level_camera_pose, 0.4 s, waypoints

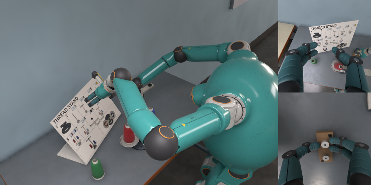R -55 1075 1180, -1 100 1, -72 -1 69, 21, tips 0 -20 129, 12 18 130, -12 18 130. L -222 657 829, -57 70 43, 60 0 80, 38, tips 0 28 146, 12 -27 146, -12 -27 146. Base. Camera 1088, -3 61 79, 100 5 0
R486769545499600501428499569021t500500500i500500500m500500500 L445664457443570543560500580038t500500500i500500500m500500500 B500500500

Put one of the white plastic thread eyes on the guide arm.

R486769545500600501428499569007t500507500i500492500m500491500 L444664457i500499500
